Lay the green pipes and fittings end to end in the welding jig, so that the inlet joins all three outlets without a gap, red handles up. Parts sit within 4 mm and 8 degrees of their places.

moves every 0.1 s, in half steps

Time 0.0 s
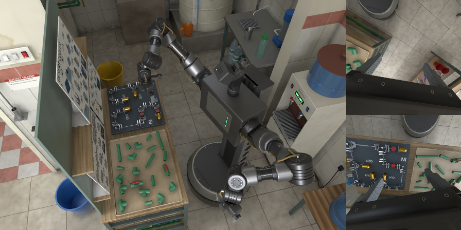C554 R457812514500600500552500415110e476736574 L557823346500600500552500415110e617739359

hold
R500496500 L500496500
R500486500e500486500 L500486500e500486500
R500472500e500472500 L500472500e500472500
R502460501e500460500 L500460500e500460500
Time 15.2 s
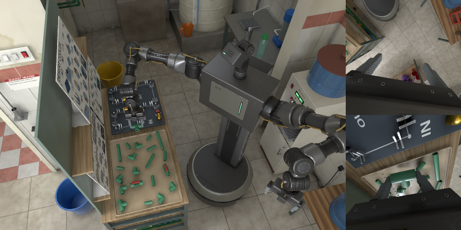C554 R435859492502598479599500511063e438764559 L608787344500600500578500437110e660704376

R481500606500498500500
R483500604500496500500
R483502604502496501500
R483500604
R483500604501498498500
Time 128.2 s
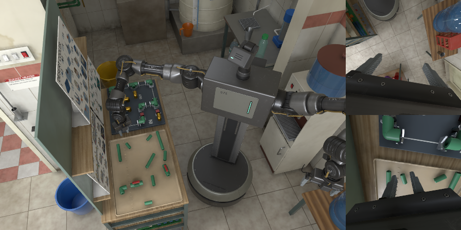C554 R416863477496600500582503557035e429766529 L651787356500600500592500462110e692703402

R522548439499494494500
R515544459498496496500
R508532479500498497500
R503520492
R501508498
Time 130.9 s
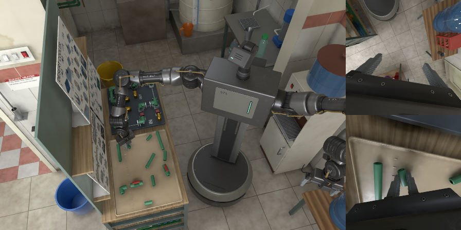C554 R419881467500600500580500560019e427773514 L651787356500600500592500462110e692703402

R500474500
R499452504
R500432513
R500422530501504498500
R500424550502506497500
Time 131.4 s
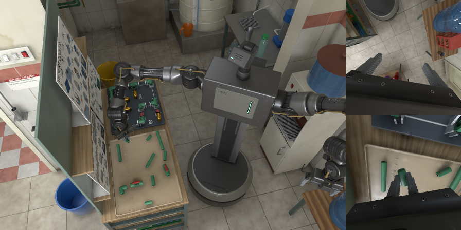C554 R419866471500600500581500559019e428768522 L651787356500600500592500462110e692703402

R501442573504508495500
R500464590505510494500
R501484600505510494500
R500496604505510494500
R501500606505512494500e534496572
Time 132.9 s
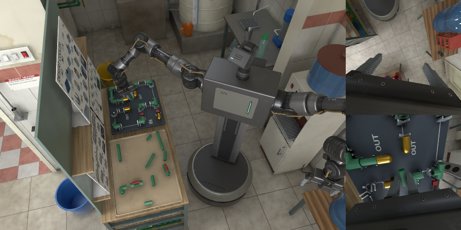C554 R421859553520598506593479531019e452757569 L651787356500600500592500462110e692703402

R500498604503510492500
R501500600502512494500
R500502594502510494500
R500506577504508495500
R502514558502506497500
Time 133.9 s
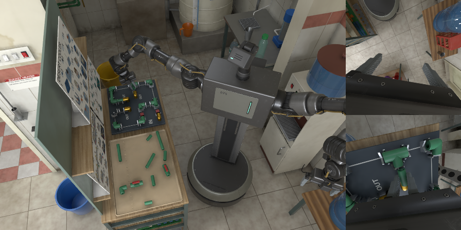C554 R421866581527596506594473521019e451759569 L651787356500600500592500462110e692703402

hold
hold
R502504501e503510500
R502510501501500498500
R500518500
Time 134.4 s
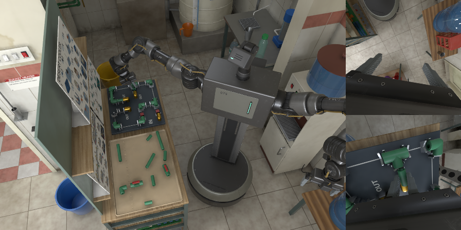C554 R422867581527596506594472521019e451761569 L651787356500600500592500462110e692703402

R500524500
R500524500
R500522500
R500518500
R500512500
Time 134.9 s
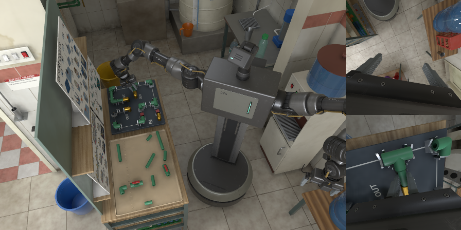C554 R422873581527596506594472521019e450765567 L651787356500600500592500462110e692703402

R500506500
hold
hold
R500500500500500500510
hold
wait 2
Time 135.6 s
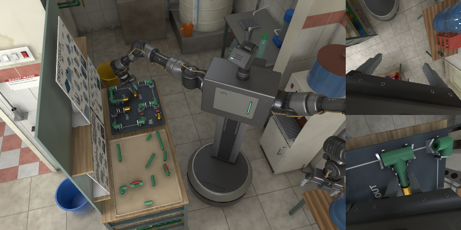C554 R422874581527596506594472521029e449765567 L651787356500600500592500462110e692703402

R500498500
R498488499
R494474498
R487450498
R482434497
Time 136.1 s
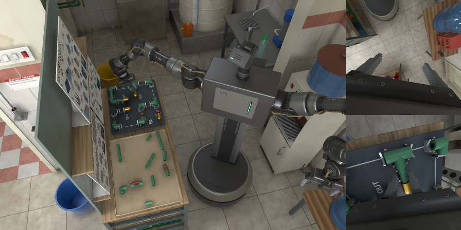C554 R420868580527596506594472521029e450762567 L651787356500600500592500462110e692703402

R485438494
R490450490
R500470480
R514490468
R527498447
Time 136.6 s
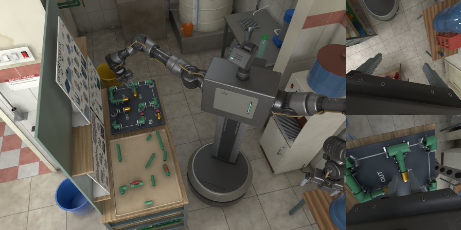C554 R419857576527596507594472521029e451755568 L651787356500600500592500462110e692703402

R537498430500498500500
R544498418e513486512
R548500409499498502500
R549500404
R547500406498498499500
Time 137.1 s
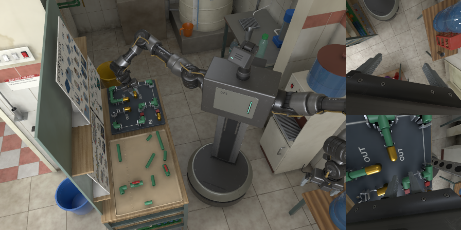C554 R430857554526596507594473522029e455753572 L651787356500600500592500462110e692703402

R547500406498498499500e485496484
R547500406498498499500
R547500406498498499500
R549500404
R549500407500498500500
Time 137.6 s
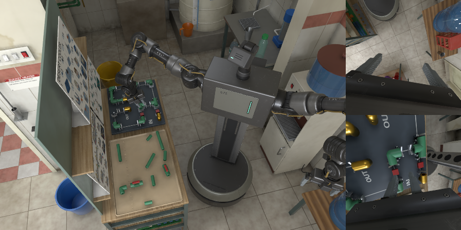C554 R442857528526596507593473524029e449754566 L651787356500600500592500462110e692703402

R549500407500496500500
R547500406
R547500406498498499500
R546500407498498499500
R547502406
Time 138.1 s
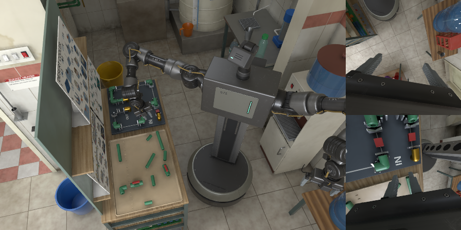C554 R455857503525596508593473527029e438760550 L651787356500600500592500462110e692703402

R550510405500498500500
R548522409499498502500
R542536417497498500500
R536546427498498499500
R527550450
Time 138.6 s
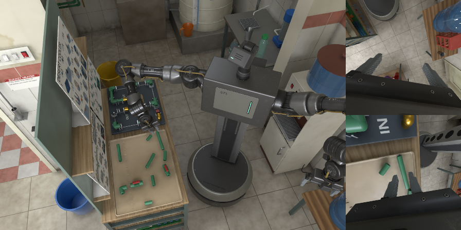C554 R466864480525597508592474528029e428770525 L651787356500600500592500462110e692703402

R519546467
R509532484
R501520496
R500510500
hold
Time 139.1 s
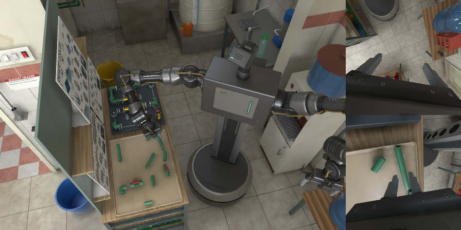C554 R469872475525597508592474529029e427775517 L651787356500600500592500462110e692703402

hold
hold
R502510501
R504522501500498500500
R506528502
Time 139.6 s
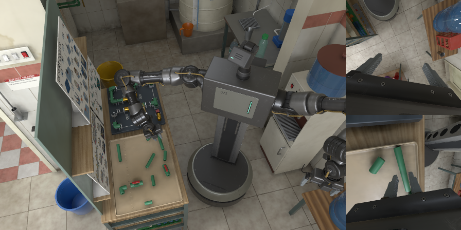C554 R469875475525597508592474530029e427776516 L651787356500600500592500462110e692703402

R508530503e500510483
R508526503
R504520501499500502500
R503514502
R503508500
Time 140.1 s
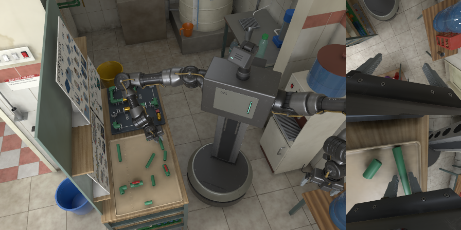C554 R471881476524597508592474530029e428779513 L651787356500600500592500462110e692703402

hold
hold
R500500500500500500480
hold
hold
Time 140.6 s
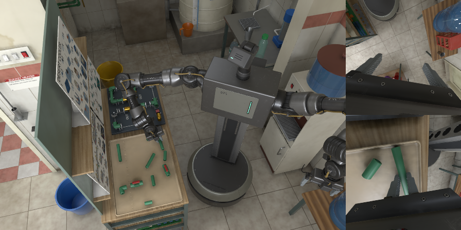C554 R471881476524597508592474530019e428779513 L651787356500600500592500462110e692703402

hold
R499498502
R497488500
R494474498
R487450500
R478430506
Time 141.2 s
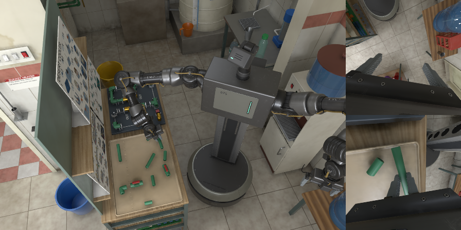C554 R469875476524597507592475530019e427776516 L651787356500600500592500462110e692703402

R467422521
R460426537501502498500
R456446562
R456468579501502498500
R457484592500502500500
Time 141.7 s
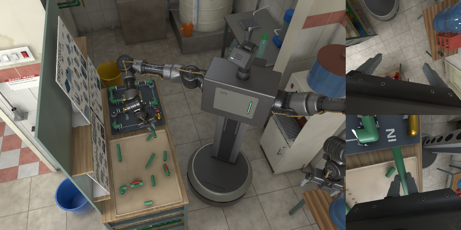C554 R459859488525596507592474528019e431765536 L651787356500600500592500462110e692703402

R460496597502504501500
R466500599e541474585
R472500601500502500500
R478500601500502500500
R483500604
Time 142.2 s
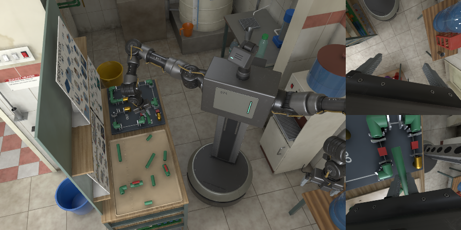C554 R451859515525596507593474526019e443757559 L651787356500600500592500462110e692703402

R487498605500502500500e554470565
R493498607500504500500e558474563
R500500607501504498500e556474556
R506500609e554476548
R509500609500502500500e555476543
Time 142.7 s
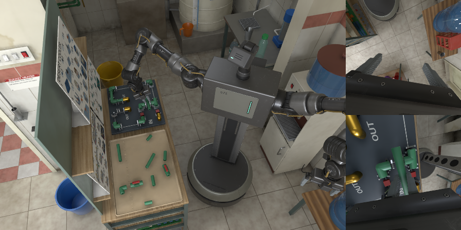C554 R450859544527596507593473524019e458750575 L651787356500600500592500462110e692703402

R515500608500504500500e556476542
R517498605e554480538
R519500599502502501500
R516506582
R512514564
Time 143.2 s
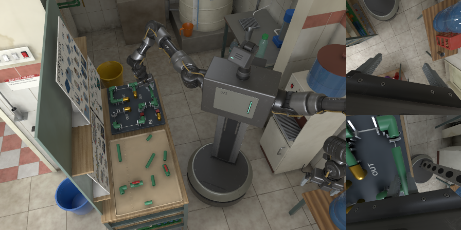C554 R455859570527596506594473522019e472745584 L651787356500600500592500462110e692703402

R505522536
R502526517
R501522506
R500516503500502500500
hold
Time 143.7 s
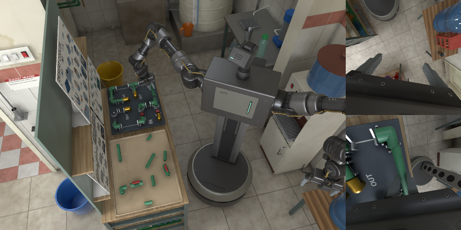C554 R456865576527596506594473521019e472749584 L651787356500600500592500462110e692703402

R500502500500500500500
hold
hold
R500504497
R501510496
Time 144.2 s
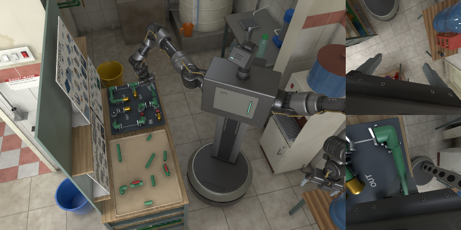C554 R456866575527596506594473521019e472749584 L651787356500600500592500462110e692703402

R501516498
R502522501
R500524500
R500522500
R500518500
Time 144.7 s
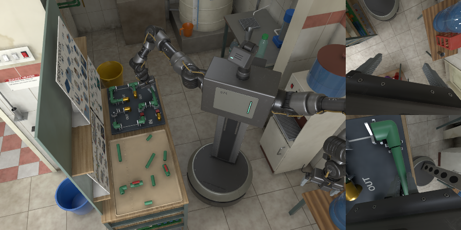C554 R456872575527596506594473521019e470753584 L651787356500600500592500462110e692703402

R500512500
hold
hold
R500500500501500498510
hold
R500500500500500500500
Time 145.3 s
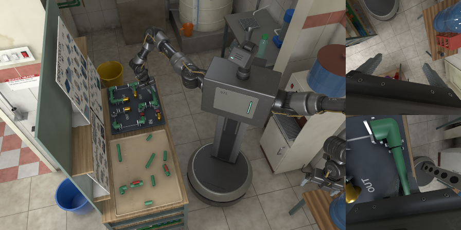C554 R456873575527596506594472521029e469755583 L651787356500600500592500462110e692703402

hold
hold
R498488499e506494505
R494474498e508486503
R486454492
